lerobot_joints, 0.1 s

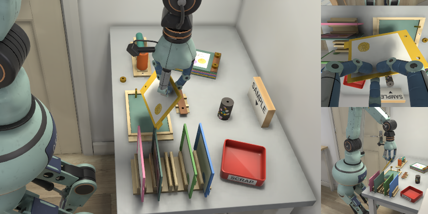R joints 11 -1 119 2 53 -71, 348 -67 990, 0 0 -100, 51 86 0, 6, tips 0 -13 132, 12 5 133, -4 4 150. Torso joints 213. Base. Camera 199 -667 1558, 15 68 -72, 99 -14 7
{"j1.pos": 10.8, "j2.pos": -1.5, "j3.pos": 118.9, "j4.pos": 2.3, "j5.pos": 52.6, "j6.pos": -71.1, "grip.pos": 4, "thumb_x.pos": 0.0, "thumb_y.pos": -12.8, "thumb_z.pos": 132.5, "index_x.pos": 12.4, "index_y.pos": 5.3, "index_z.pos": 132.7, "middle_x.pos": -4.5, "middle_y.pos": 4.0, "middle_z.pos": 149.9, "t1.pos": 212.7, "forward.pos": 0.0, "left.pos": 0.0, "turn_left.pos": 0.0}

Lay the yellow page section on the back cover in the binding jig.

{"j1.pos": 7.0, "j2.pos": 6.9, "j3.pos": 110.9, "j4.pos": 0.0, "j5.pos": 64.4, "j6.pos": -66.1, "grip.pos": 3, "thumb_x.pos": 0.0, "thumb_y.pos": -12.3, "thumb_z.pos": 132.1, "index_x.pos": 10.8, "index_y.pos": 7.1, "index_z.pos": 132.6, "middle_x.pos": 4.7, "middle_y.pos": -1.9, "middle_z.pos": 144.8, "t1.pos": 212.7, "forward.pos": -0.1, "left.pos": 0.0, "turn_left.pos": 0.0}
